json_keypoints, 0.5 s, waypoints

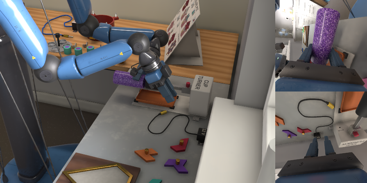R 603 -57 132, 54 1 -84, 1 100 1, 24. L 438 77 81, -17 -85 -50, 2 50 -87, 55. Base. Camera 788 -1021 820, -25 79 -57, 95 30 0
{"right": {"points": [538.1, -57.4, 232.6, 602.8, -78.9, 131.3, 603.1, -34.7, 131.8]}, "left": {"points": [458.5, 179.0, 140.2, 438.5, 95.7, 48.1, 437.2, 58.0, 113.2]}, "base": [0.0, 0.0, 0.000]}

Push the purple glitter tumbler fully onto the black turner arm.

{"right": {"points": [538.1, -57.3, 232.6, 602.8, -78.8, 131.4, 603.1, -34.6, 131.8]}, "left": {"points": [496.2, 178.1, 141.1, 476.0, 92.4, 53.3, 474.9, 59.6, 109.9]}, "base": [-0.7, 0.0, 0.000]}
